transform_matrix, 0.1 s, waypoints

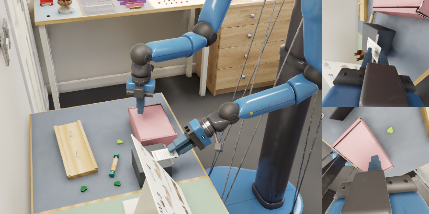R 526 -1 124, 4 0 -100, 90 -42 3, 0. L 466 205 83, 86 0 -52, -52 1 -86, 22. Base. Camera 774 1085 914, -23 -78 -57, -96 29 0
right matrix: 0.424 0.905 0.036 0.526 0.906 -0.424 0.001 -0.001 0.016 0.032 -0.999 0.124; gripper: 0.000
left matrix: -0.008 -0.516 0.856 0.466 -1.000 0.008 -0.005 0.205 -0.004 -0.856 -0.516 0.083; gripper: 0.022
base: 0.000 0.000 0.000

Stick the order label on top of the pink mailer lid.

right matrix: 0.424 0.905 0.033 0.525 0.906 -0.424 0.003 -0.001 0.017 0.029 -0.999 0.124
left matrix: -0.017 -0.516 0.856 0.465 -1.000 0.012 -0.012 0.205 -0.004 -0.856 -0.516 0.083; gripper: 0.000
base: 0.000 0.000 -0.001
